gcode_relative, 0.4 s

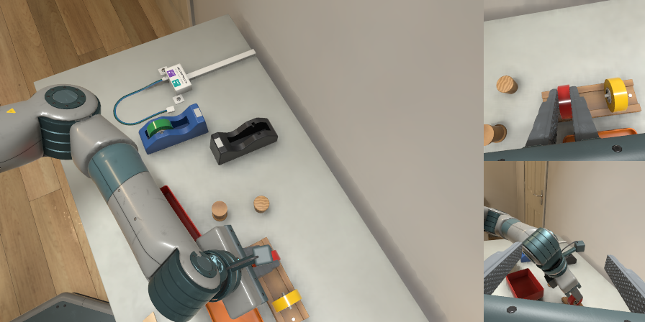R 494 -149 328, 53 83 -18, 84 -54 -2, 128. L 655 -30 65, 55 -3 -83, -6 -100 0, 18. Camera 534 -90 760, 24 34 -91, 86 -51 4

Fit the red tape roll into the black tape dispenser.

T2 G91 G1 X10.1 Y29.6 Z58.6 A0.1 B-0.3 C0.0 S0.4
